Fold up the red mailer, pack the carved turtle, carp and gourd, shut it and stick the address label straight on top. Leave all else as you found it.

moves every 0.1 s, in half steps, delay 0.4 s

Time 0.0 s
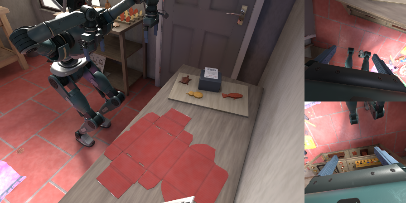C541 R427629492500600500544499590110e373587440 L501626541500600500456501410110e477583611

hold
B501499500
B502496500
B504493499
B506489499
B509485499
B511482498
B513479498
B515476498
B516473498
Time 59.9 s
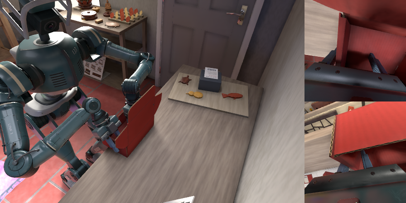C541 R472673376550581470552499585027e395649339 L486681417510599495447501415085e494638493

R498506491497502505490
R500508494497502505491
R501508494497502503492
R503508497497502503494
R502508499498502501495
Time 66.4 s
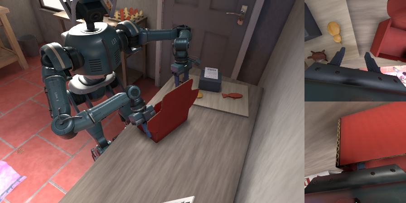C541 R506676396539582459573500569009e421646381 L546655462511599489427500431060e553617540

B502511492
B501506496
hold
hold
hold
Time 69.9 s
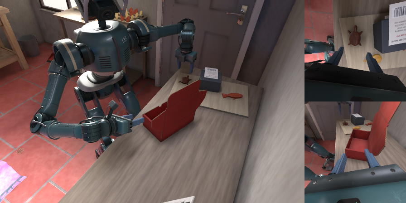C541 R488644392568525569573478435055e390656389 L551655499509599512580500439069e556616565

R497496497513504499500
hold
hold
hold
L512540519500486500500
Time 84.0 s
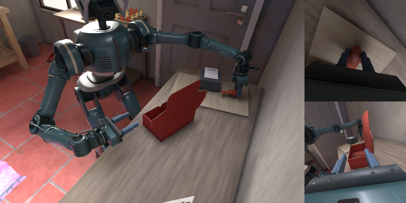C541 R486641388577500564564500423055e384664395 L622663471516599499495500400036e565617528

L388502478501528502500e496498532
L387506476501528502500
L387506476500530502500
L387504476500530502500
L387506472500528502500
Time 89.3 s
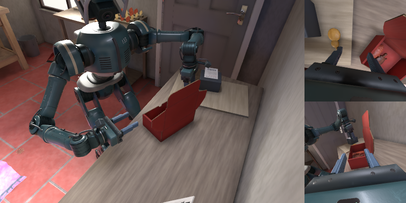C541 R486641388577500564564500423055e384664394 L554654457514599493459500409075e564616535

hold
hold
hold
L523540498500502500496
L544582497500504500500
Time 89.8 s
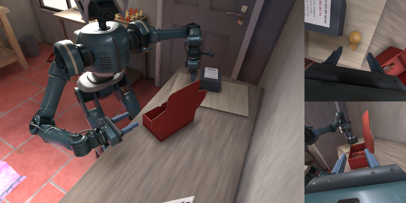C541 R486641388577500564564500423055e384664394 L560654472515599496475500403075e563616547

L544604497e497524512
L528600495500502500496e499518506
L516574496e499518504
L507544498498502500497
L502518499
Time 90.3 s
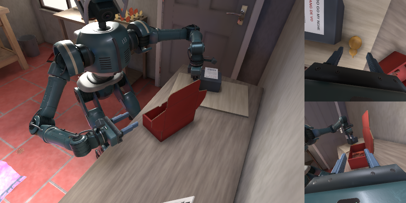C541 R486641388577500564564500423055e384664394 L567668472515599496473500404071e562620548

hold
hold
L500502500500500500496
hold
L500502498500500500496
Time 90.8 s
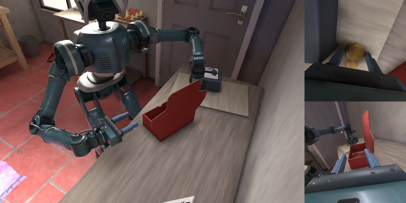C541 R486641388577500564564500423055e384664394 L569679471515599496472500404064e562623549

hold
L500502498500500500496
hold
L498502500498500500496
hold
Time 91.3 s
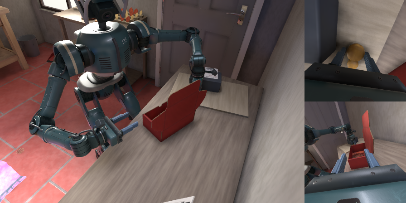C541 R486641388577500564564500423055e384664394 L569679471515599496472501404053e562623548

L498502500500500500496
hold
L500502500
hold
hold
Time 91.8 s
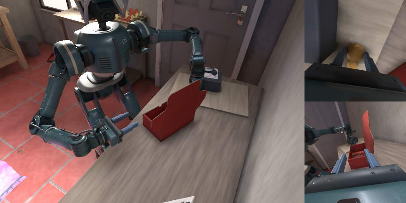C541 R486641388577500564564500423055e384664394 L569679471516599496472501404052e562623548

L500460500
L498416500500502502500
L494396492500512500500
L486406482500524500500
L467432459500532500500
L448458437500534500500
L437482422500536500500e509484424
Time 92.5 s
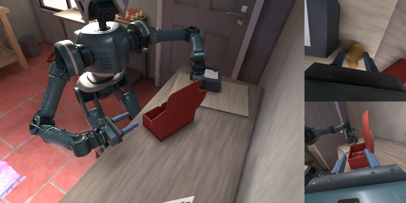C541 R486641388577500564564500423055e384664394 L569667471515599495471500404052e562619548

L436498420500536500500e504490417
L436504420500536500500e501498416
L434504419500536500500e496500417
L434502419500536500500
L432502419500536500500
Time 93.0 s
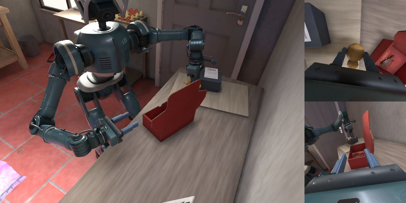C541 R486641388577500564564500423055e384664394 L555654454513599491441500419052e565615531

L434504419498536501500
L435502422498536501500
L433502421498536500500
L434502419500534500500
L436502420500522500500
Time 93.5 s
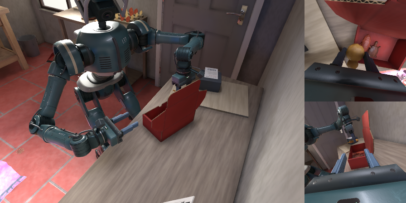C541 R486641388577500564564500423055e384664395 L539655434509599488419501441052e561615507

L440500427498510500500
L462500455
L487500484
hold
hold
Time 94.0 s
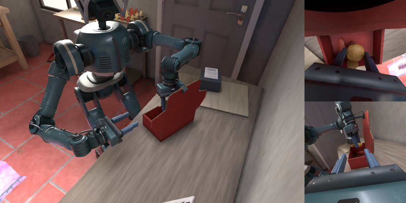C541 R486641388577500564564500423055e384664395 L520656411506599486406500465052e550614485

hold
L500526502
L498552501
L500564500
L500564500
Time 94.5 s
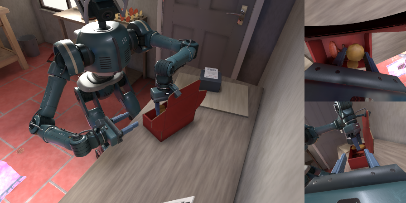C541 R486641388577500564564500423055e384664395 L518656409506599485406500466052e549614483

L500564500
L500560500
L500544500
L500528500
L500520500
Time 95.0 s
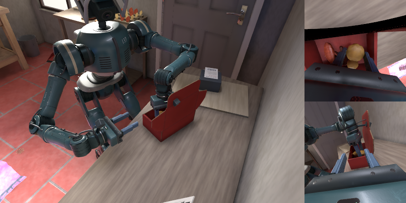C541 R486641388577500564564500423055e384664395 L518670409506599485406500466052e549622484

L500518500
L500514500
L500506500500500500510
L500504500502500500508
L500504500
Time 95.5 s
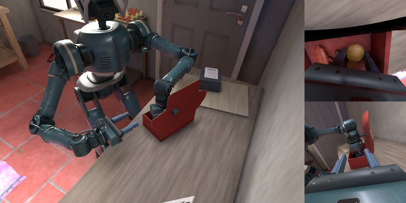C541 R486641388577500564564500423055e384664395 L518680409506599485406500466052e549626484

hold
hold
hold
hold
hold
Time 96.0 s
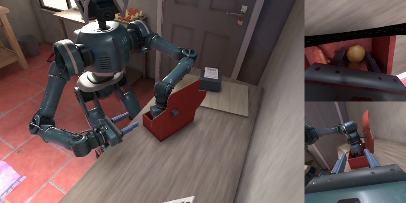C541 R486641388577500564564500423055e384664395 L518681409506599486406500466060e549626484

R518498484 L500458500
R537498466 L500416500498500500500
R546496458 L501396502494496499500
R546498458 L508404508493492496496
R545496460502500500500 L532428527486488490500
R545498460 L556456549480482489496
R547496460 L570480565476480488500
R545496460 L572494567477480486496
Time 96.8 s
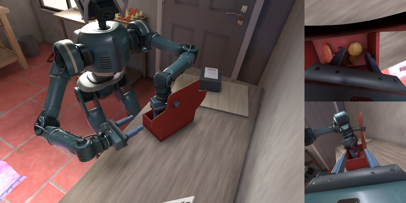C541 R493641381577500564564500423055e395661391 L518664409507598483407500464060e550617485

R544496457 L573500570477480486500
R541498461 L572504566477480486496
R527498476 L568526550477480486500
R510500492 L557552527478480488496
L543576502487488493500
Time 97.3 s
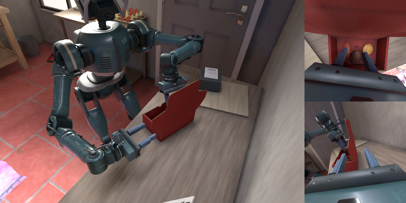C541 R507640369577500564564501423055e412654387 L536655426524591465415502447048e562615509

L526582486495496497496
L512554486
L503518495500500500496
hold
hold
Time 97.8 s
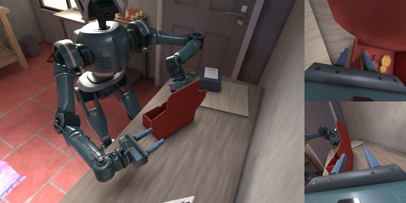C541 R510639367577500564564501423055e417651387 L550670431536582456423500436036e564624523

hold
R514500512 L500518500
R529500526 L498532500500500500493
R537500532502500500500 L500526500
R534500529 L500508500500500500493
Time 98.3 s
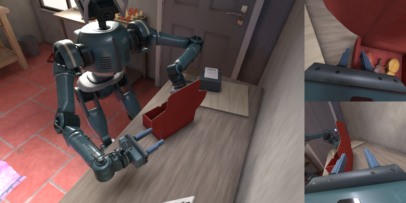C541 R510639367577500564564501423055e417651387 L550672431536582455423500436032e564625522

R520500517
L500500500500500500493
hold
R497500503 L500502500500500500496
R488500516 L500506500
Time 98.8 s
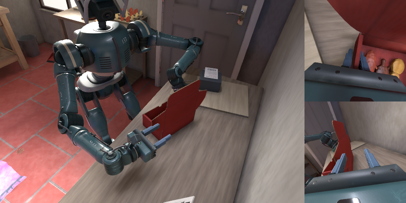C541 R518639373577500564564502423055e420652388 L550677431536582456423500436018e564627522

R476500529 L498512500
R470498536 L498516500
R471498540 L498522500500500500497
R476500539500500502500 L498522500502500500497
R479500542 L500522502502500500497
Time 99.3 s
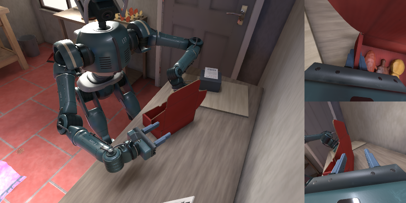C541 R514639378577500564564502423055e416655389 L550677431537582456423500436009e564628522

R489500545500500500500 L500522502501500502497
R501498546 L500522502501498502497
R516500543500498498500 L500522502502498500497
R530500536499498498500 L500522502502498500497
R540502529 L500522502502498500497
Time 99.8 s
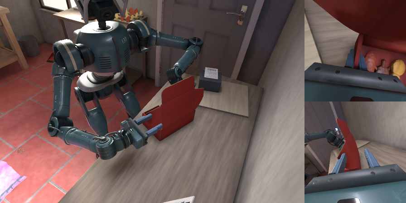C541 R509639389578500563563501422055e405662391 L550677430536581455422499437009e564628523

R544502521 L500522502502498500497
R544502515 L500522502502498500497
R542504515500502500496 L500522502502498500497
R536502513 L501522502502498500497
R529502509500500500493 L501522502502498500497
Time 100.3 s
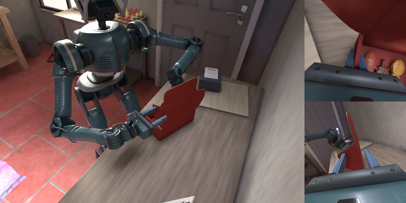C541 R517639397577500564564500423055e409663393 L550677430536581455422500437009e564628522

R522502501500500500492 L501522502502498500497
R515502498500500500493
R511500497500502500493
R509500496500502502493
R507502498500500502495
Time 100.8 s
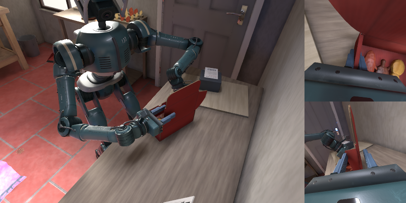C541 R524639400577500564564500423041e416663394 L550677430537581455422500437009e564628522

R505502497500500500500 L501522502502498500497
R502502499
R502502499502500500493 L501522502501498502497
L501522502501498502497
R502502499500500500493
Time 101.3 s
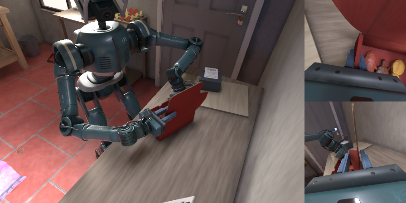C541 R526639399577500564564500423032e417662394 L550677430537581455422500437009e564628522

hold
R500502498500500500493
hold
R502502499500500500496
hold
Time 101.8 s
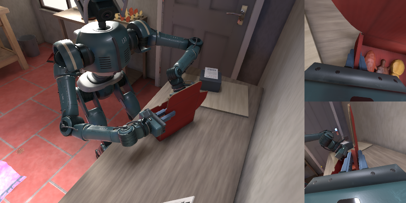C541 R526639399577500564564500423018e417662394 L550677430536581455422500437009e564628522

R502502499500502500497
hold
R503502497500500500497
hold
hold
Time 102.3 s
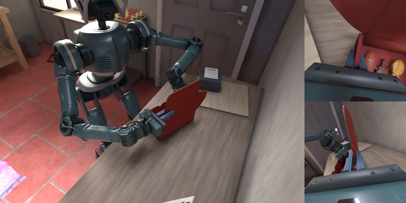C541 R526639399577500564564500423009e417662394 L550677430536581455422500437009e564628522

R502502499498502500500
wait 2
L501514502
L500504502502500500513
L500496502502502500500
L498484501502504500500
L495458505
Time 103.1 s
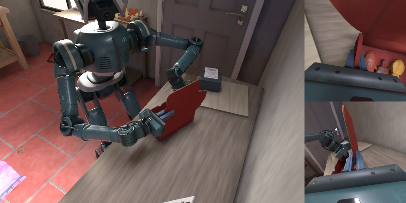C541 R526639399577500564564500423008e417662394 L550677430537581455423500437009e564628522

L491438510
L490428514
L496430517501500502493
L518438527503504513500
L542452539503506528493
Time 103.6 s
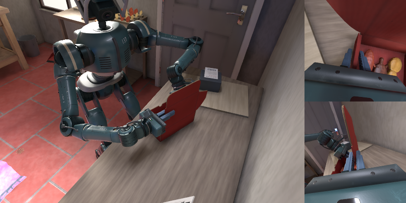C541 R526639399577500564564500423008e417662394 L549669432536582455421500438022e564624523

L549462543505510545494
L542464537507512555496
L539462533507514562497
L539462524507514564497
L541466502505514561500
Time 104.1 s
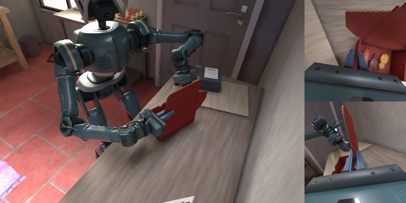C541 R526639399577500564564500423008e417662394 L555654440517588456420487441008e564618536

L539474477506514557500
R500502498 L546482448505510538500
L553486427502504517500
L518490420
L468496424
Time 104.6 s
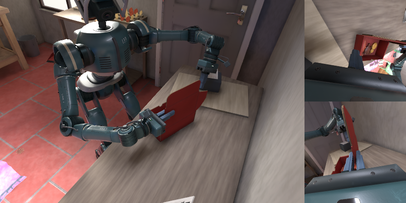C541 R526639399577500564564500423008e417662394 L566644443462585463432447449000e565618532

Re500500498 L446500468e498496493
L451500521e509500546
L459500541
L457500532
L454500519
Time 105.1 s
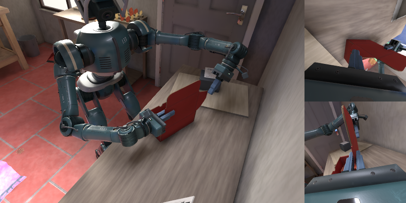C541 R526639399577500564564500423008e417662394 L565642426455582465435443450000e563616513

L452502509
L451502496
L454502486
R498502501491506494500 L463506493
R491504510481504485500 L473512508
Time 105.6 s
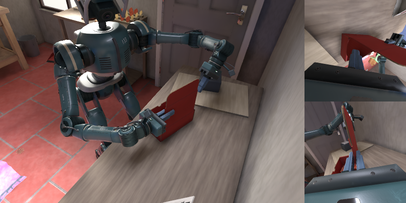C541 R525639400575500566566500425009e418662394 L554642433456582464436443449000e564618523

R487506517476504480500 L483516518
R487508517474504479500 L487518517
R487510517474502479500 L488520516
R487512519472502479500 L488522516
R487514519472502479500 L488524516
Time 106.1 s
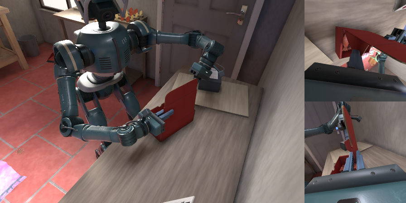C541 R524639401576500565564489424009e416664394 L545643433455582464436443449000e564619525

R487516517474502479500 L488524514
R488518516474500479500 L491524512
R488520516474500479500 L491524510
R490520516474500479500 L492526508
R490522514474500479500 L492526506
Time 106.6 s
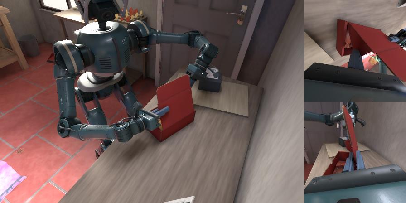C541 R520641406577500564558459430008e411669397 L542648437455582464436443450000e564621530

R494516509483500485500 L497518505
R499510504
L509492506
L517478513
L522444510e501472502
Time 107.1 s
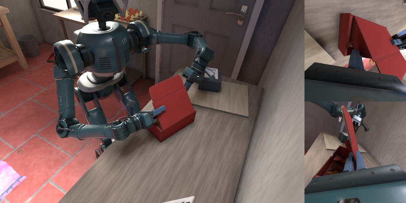C541 R516645410577500564547434442008e408673400 L540655440455582464436443449000e564624534

L520414501501500496500
L505406487502498484500
L486414472501496471500
L467430459503496464500
L454444453501494461500
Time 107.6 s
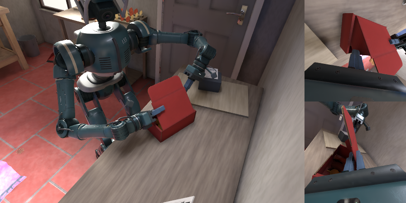C541 R516645410577500563547433442008e408673400 L544644442456582464435443449000e564619534

L439468454501494461500
L428490457501496461500
L420506464502496468500
L422516472500496475500e474466438
L446514484500498485500e479472460
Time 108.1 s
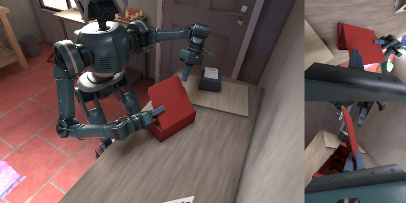C541 R517645410577500563547433442008e408673400 L536627433482592464424464446000e562605517

L479506495e491488485
Le499500498
hold
hold
L499508504
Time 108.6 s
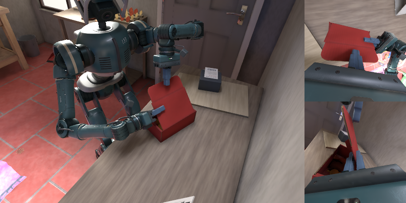C541 R517645410577500563547433442008e408673400 L518629425506594465419484443000e557597504

L495518511
R500506500498500500500 L487530519
R498506501496500499500 L480542524
R498506501497500497500 L482556522
R498506500495500495500 L488566516
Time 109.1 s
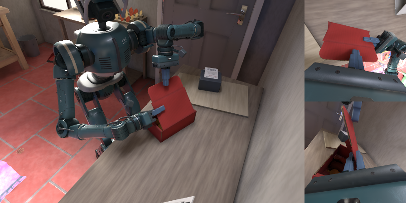C541 R517645410577500563547433442008e408673400 L518630427505594465419483443000e558598505

R498506501493500494500 L496564507
R498508501493500494500 L502558500
R497508503494502492500 L505552495
R497508503494500492500 L511548490
R497508505493500494500 L512544486
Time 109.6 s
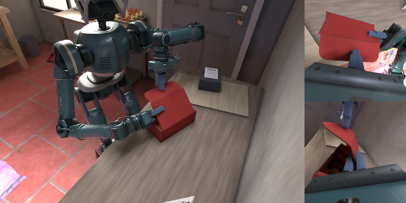C541 R516647411577500564544428447009e407674401 L514642431505593464419483444000e560604507

R497508505491500494500 L514540487
R494510507490498491500 L511532488
R494514509488498489500 L506522493
R491516510486498488500 L500516498
R491518510484496488500 L497516503
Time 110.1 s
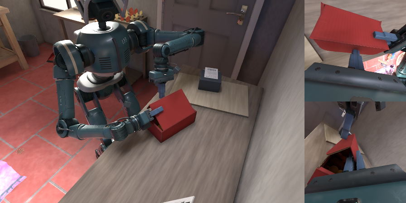C541 R515649412578500563537419454008e406676403 L516654429505594465419483444000e561609506

R493518511484496488500 L497516505
R496516509486496490500 L496514507
R496512507491496494500 L499508504
L502498500
L500468502
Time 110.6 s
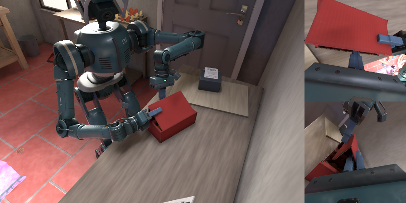C541 R514652413578500562528411465008e404678406 L516659429505594465419483444000e561612507

L500440502
L510438492
L526458478
L539492469e499496498
L541518467e500506498
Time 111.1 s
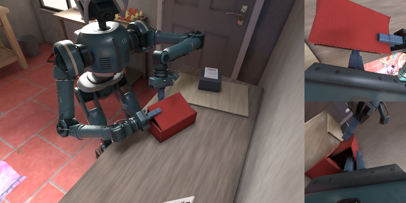C541 R513653414578500563524408470008e404679406 L515656431505594465419483444000e561610507

L526520480
hold
hold
L500500500
hold
